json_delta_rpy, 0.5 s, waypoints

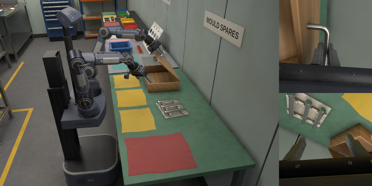R 479 -179 223, 54 18 -82, -61 75 -25, 89. L 662 203 263, 68 0 -73, 73 0 68, 10. Base. Camera 314 -1564 948, 8 86 -51, 99 -10 -2

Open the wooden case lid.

{"right": {"position": {"x": 42.8, "y": 25.9, "z": 10.0}, "rotation": {"roll": -2.7, "pitch": -12.3, "yaw": 14.8}, "grip": 0.71}, "left": {"position": {"x": 24.1, "y": -0.4, "z": 12.0}, "rotation": {"roll": 0.0, "pitch": 0.0, "yaw": 0.4}, "grip": 0.07}, "base": {"forward": -0.2, "left": 0.2, "turn_left": 0.0}}
